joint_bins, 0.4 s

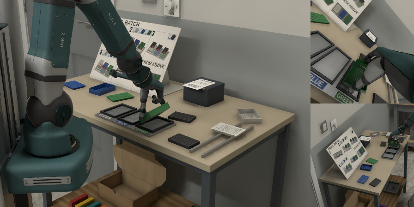R joints -45 4 142 -6 3, 345 310 58, 3 7 -100, 73 68 7, 67, tips 15 -10 124, 15 99 126, 6 43 68. Torso joints 529. Base. Camera 248 -1015 581, 7 93 -35, 100 -8 0

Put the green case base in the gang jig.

126 129 131 124 131 137 128 128 128 128 128 128 128 128 128 128 128 128 128
